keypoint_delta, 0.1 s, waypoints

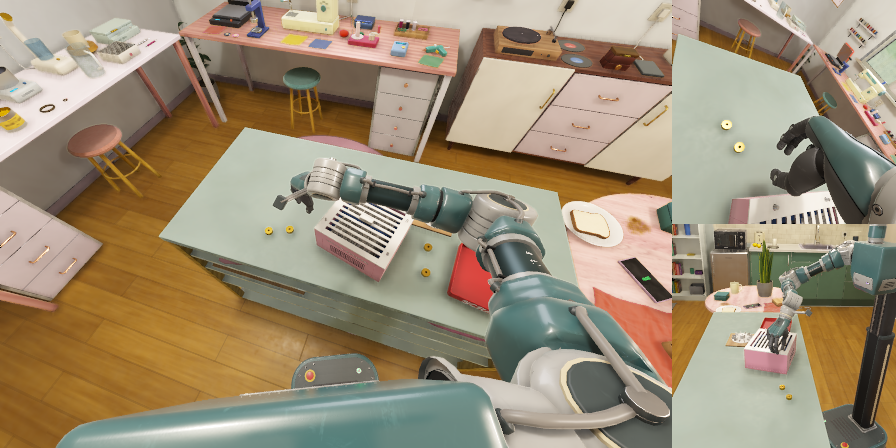R -91 562 416, -2 100 1, -54 -2 84, 29, tips 15 25 124, 24 69 125, 6 69 125, -10 40 66, -21 39 60. Base. Head -5 58. Camera 728, 0 85 53, 100 0 0

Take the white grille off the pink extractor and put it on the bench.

R529480501490499497514501499t500500500i500498500m500499500r500500501l500500500 B500500500 E501499
